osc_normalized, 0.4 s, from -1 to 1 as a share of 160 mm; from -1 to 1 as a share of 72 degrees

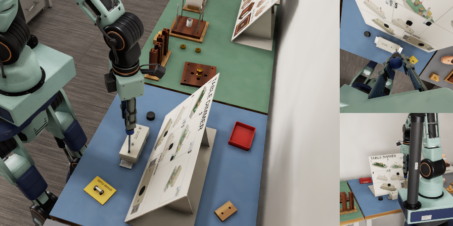R 392 35 1064, 1 1 -100, 77 -64 0, 31. Base. Camera 710 -442 1750, -25 61 -76, 89 46 7

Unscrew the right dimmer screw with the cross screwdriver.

[-0.009, 0.004, 0.001, 0.004, -0.006, 0.620, 0.99, 0.000, 0.000, 0.000]
